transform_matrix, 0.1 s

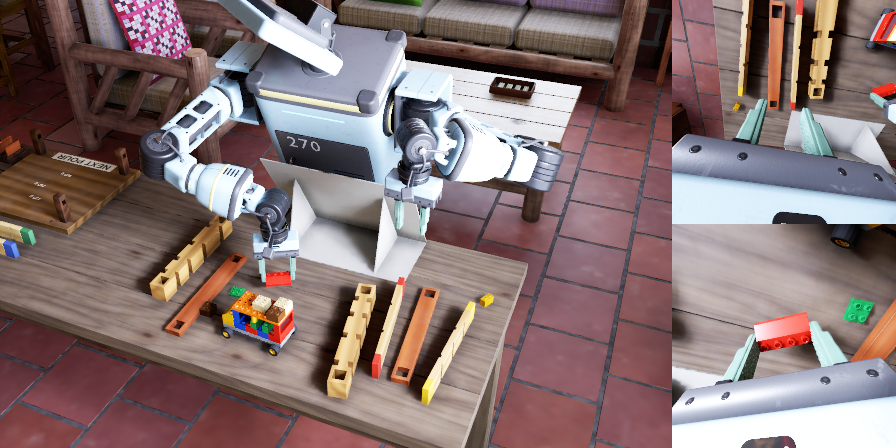R 367 -13 53, 2 -1 -100, 49 -87 1, 63. L 382 336 313, 0 -1 -100, -6 -100 1, 43. Base. Camera 1618 722 1244, -74 -34 -58, -40 92 -2
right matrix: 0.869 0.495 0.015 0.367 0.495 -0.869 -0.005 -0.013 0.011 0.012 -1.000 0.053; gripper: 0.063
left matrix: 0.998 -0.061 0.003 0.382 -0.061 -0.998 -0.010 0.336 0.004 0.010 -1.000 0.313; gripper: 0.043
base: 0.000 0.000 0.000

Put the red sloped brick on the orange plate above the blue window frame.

right matrix: 0.942 0.336 0.014 0.378 0.337 -0.942 -0.008 -0.013 0.011 0.012 -1.000 0.067; gripper: 0.053
left matrix: 0.998 -0.061 0.003 0.382 -0.061 -0.998 -0.010 0.337 0.004 0.010 -1.000 0.313
